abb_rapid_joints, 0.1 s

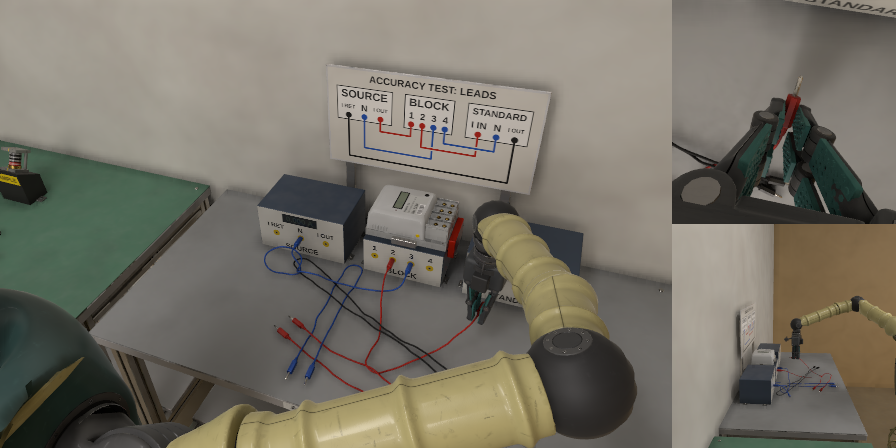R joints 128 61 38 97 -73 -72 31, 731 -503 84, -1 1 -100, -12 -99 -1, 11. Torso joints 641. Base. Camera -144 -604 975, 71 35 -61, 42 -91 -4
MoveAbsJ [128.5,60.9,38.1,96.5,-72.9,-72.2,31.2], vmax, fine, tool0;
g_MoveTo 10.8;
Set_torso [641.2];
Set_base [0.0,0.0,0.0];

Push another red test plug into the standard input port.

MoveAbsJ [125.7,58.6,39.2,94.0,-72.2,-70.5,22.8], vmax, fine, tool0;
g_MoveTo 0.0;
Set_base [-0.1,0.0,0.0];
